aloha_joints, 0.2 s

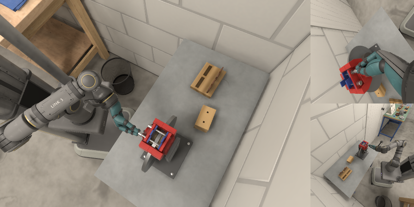R joints -76 -52 -45 126 -89 86 -126, 428 -128 264, 91 -42 0, -16 -35 -92, 0, tips 12 37 105, 20 42 105, 5 42 104. Torso joints 360. Base. Camera 554 -234 846, -12 33 -94, 99 12 -9
[-1.323, -0.904, -0.785, 2.204, -1.562, 1.498, -2.202, 0.00, 0.012, 0.037, 0.105, 0.020, 0.042, 0.105, 0.005, 0.042, 0.104, 0.360, 0.000, 0.000, 0.000]

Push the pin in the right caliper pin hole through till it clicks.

[-1.349, -0.873, -0.849, 2.155, -1.582, 1.454, -2.215, 0.00, 0.013, 0.049, 0.101, 0.018, 0.037, 0.103, 0.005, 0.039, 0.103, 0.360, 0.000, 0.000, 0.000]
